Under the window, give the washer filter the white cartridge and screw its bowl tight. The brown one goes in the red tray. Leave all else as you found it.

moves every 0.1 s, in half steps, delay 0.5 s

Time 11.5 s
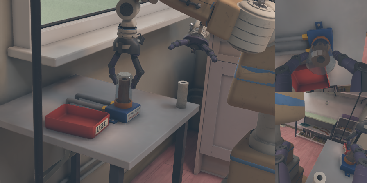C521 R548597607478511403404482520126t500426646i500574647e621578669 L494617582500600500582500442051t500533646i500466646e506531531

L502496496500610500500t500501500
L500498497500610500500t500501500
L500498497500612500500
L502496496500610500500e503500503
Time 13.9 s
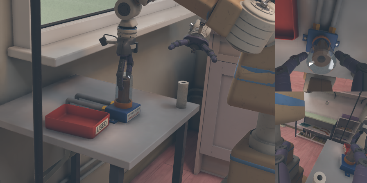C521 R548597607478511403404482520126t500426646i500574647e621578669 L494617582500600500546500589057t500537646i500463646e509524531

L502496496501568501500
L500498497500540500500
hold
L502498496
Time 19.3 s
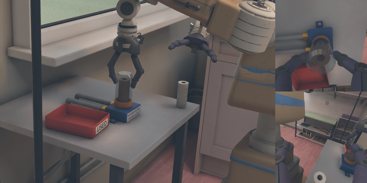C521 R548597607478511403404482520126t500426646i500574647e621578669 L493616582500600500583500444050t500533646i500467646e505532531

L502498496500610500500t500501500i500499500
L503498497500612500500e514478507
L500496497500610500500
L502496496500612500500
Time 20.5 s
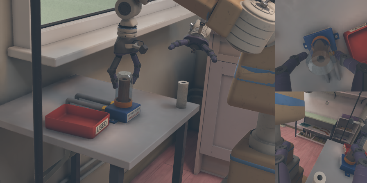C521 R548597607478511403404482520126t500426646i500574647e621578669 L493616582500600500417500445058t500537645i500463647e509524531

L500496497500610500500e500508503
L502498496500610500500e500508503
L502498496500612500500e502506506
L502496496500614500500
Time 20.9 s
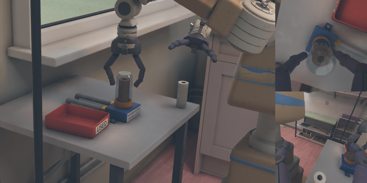C521 R548597607478511403404482520126t500426646i500574647e621578669 L494616582500600500403500523058t500537645i500463647e509524531

L502498496500610500500e503502503
L502498496501610501500e499506501
L500498497501612501500e497506500
L500496497500612500500e501506504
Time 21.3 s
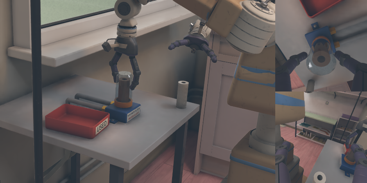C521 R548597607478511403404482520126t500426646i500574647e621578669 L493616582500600500450500587058t500537645i500463647e508524531

L502498496500614500500e504504507
L503498497500612500500e502506506
L502498496500614500500
L500498497500608500500
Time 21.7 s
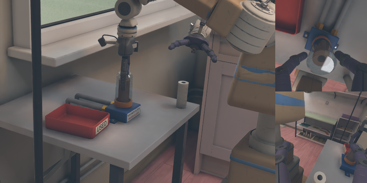C521 R548597607478511403404482520126t500426646i500574647e621578669 L493616582500600500527500596058t500537645i500463647e508524531

L500496497500592500500
L502496496500570500500
L502498496500538500500
hold
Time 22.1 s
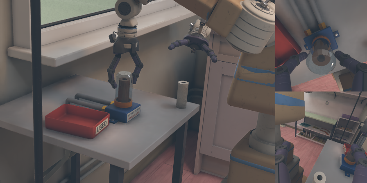C521 R548597607478511403404482520126t500426646i500574647e621578669 L494616582500600500589500546058t500537645i500463647e509524531

hold
hold
L502496496t500495501i500505500
L500494497
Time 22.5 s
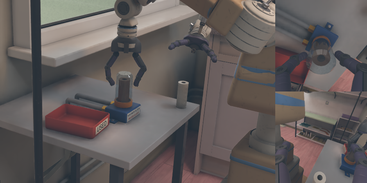C521 R548597607478511403404482520126t500426646i500574647e621578669 L494616582500600500600500496058t500537645i500463647e511521532

L500494497500498500500t500495500i500505499
L500496497500496500500t500500499i500506500
L500496497503488500500t500491498i500512498
L502496496503476500500t500473491i500537486e492512499
L502496496500448500500t500457481i500554468
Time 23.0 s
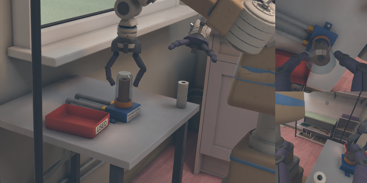C521 R548597607478511403404482520126t500426646i500574647e621578669 L494616582500600500600500495051t500534647i500466647e511521532

L502496496500420500500t500454476i500559460
L500494497500400500500t500454476i500559460
L500494497500396500500
L499494496500394500500
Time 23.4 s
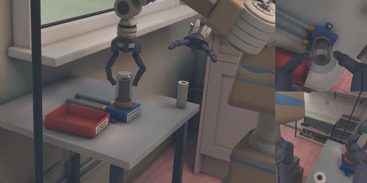C521 R548597607478511403404482520126t500426646i500574647e621578669 L493616582500600501600500504047t500533646i500469647e510521531

L499494496500394500500i500560460
L500496494500392500500
L500496494501392501500
L500496494500392500500e500508503
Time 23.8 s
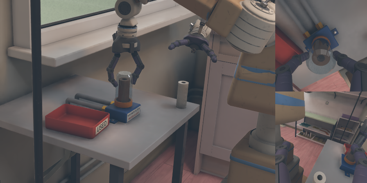C521 R548597607478511403404482520126t500426646i500574647e621578669 L494616582500600500576500565045t500531645i500469646e508525531

L500496494500394500500
L500496494500394500500e504500504
L500496494500392500500
L500496494500392500500e504500504
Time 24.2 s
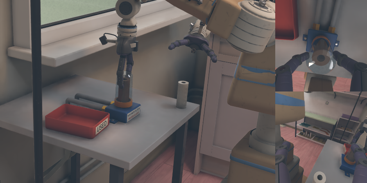C521 R548597607478511403404482520126t500426646i500574647e621578669 L494616582500600500498500600045t500531645i500469646e506530531

L500496494500390500500e503500503
L500496494501394501500e504498504
L500496494500390500500
L500496494500394500500e504502504
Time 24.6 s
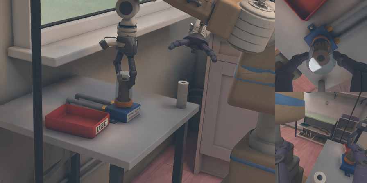C521 R548597607478511403404482520126t500426646i500574647e621578669 L494616582500600500437500577045t500531645i500469646e506530531

L502496496500394500500e507494505
L502496496500392500500
L502496496500394500500e501506504
L502498496500392500500e504500504
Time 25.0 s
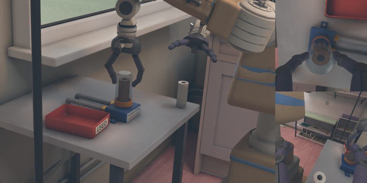C521 R548597607478511403404482520126t500426646i500574647e621578669 L493616582500600500400500499045t500531645i500469646e506530531

L502498496499394501500e507500507
L502498496500394500500e503502503
L502498496500392500500e501502501
L502498496500394500500e504500504
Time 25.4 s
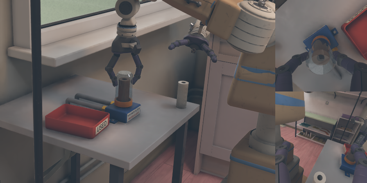C521 R548597607478511403404482520126t500426646i500574647e621578669 L493616582501600500423501436045t500531645i500469646e506530531

L502498496500392500500e504500504
L502498496500392500500
L502498496500394500500e501508504
L500498497500410500500
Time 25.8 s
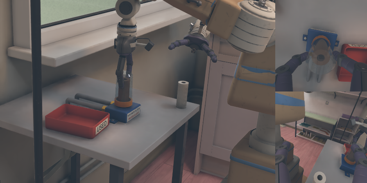C521 R548597607478511403404482520126t500426646i500574647e621578669 L493616582500600500490500401045t500531645i500469646e506529530

L500498497500432500500
L502498496500460500500
hold
hold
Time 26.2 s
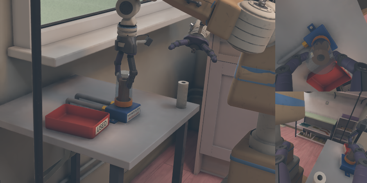C521 R548597607478511403404482520126t500426646i500574647e621578669 L494616582500600500563500422045t500531645i500469646e506530531

hold
Lt500475492i500536486
L500498497500502500500t500501500i500501500
L500498497500506500500t500502500i500498500
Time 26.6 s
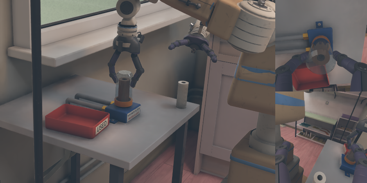C521 R548597607478511403404482520126t500426646i500574647e621578669 L494616582500600500584500446045t500531645i500469646e505531531

L502500496500514500500t500503500i500496500
L502500496500530500500t500503500
L500498494500550500500t500502500e507490505
L502496496500578500500i500498500
L502496496500600500500
L502498496500612500500t500501500e511480504
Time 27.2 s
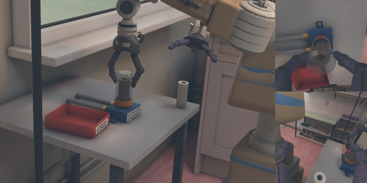C521 R548597607478511403404482520126t500426646i500574647e621578669 L494616582500600500582500442052t500534645i500466646e506531531

L502498496500612500500
L502496496500612500500t500501501
L500496497500614500500
L502498496500612500500e504500504
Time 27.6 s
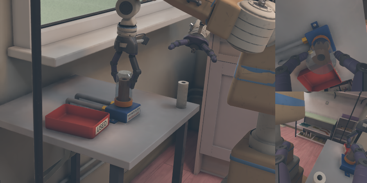C521 R548597607478511403404482520126t500426646i500574647e621578669 L493616582500600500550500413056t500536645i500464646e507528531

L502498496500614500500e500506503
L502498496500612500500e500506503
L500496497500614500500e501506504
L501496499500614500500
